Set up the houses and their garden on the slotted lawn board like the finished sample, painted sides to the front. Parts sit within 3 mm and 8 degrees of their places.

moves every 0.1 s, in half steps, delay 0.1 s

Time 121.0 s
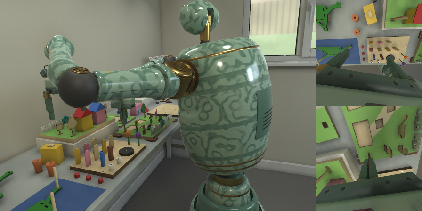C514 R457591521500600498592500460002e516524562 L422553443499600500562500579110e455520383

R501506498500500500500
R500506500
R497506500
hold
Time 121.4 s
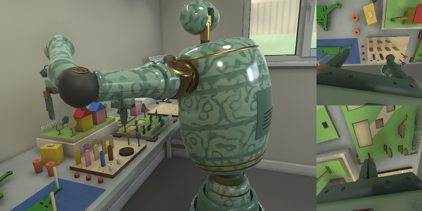C514 R457591521500600499592500460002e516524562 L422553443499600500562500579110e455520383

R499504502
R498504503
R499506504
hold
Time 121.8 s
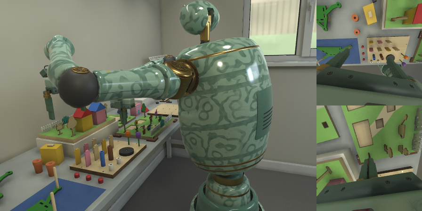C514 R456591522500600498592499460002e516524562 L422553443499600500562500579110e455520383

R502506504
R504504505
R504506505
R505506504
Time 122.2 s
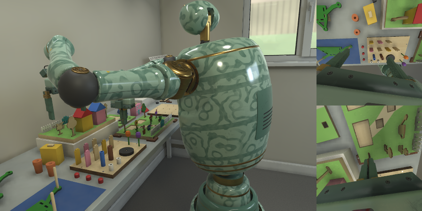C514 R457591522499600498592500460002e516524562 L422553443499600500562500579110e455520383

hold
R508506503
R507506500
hold
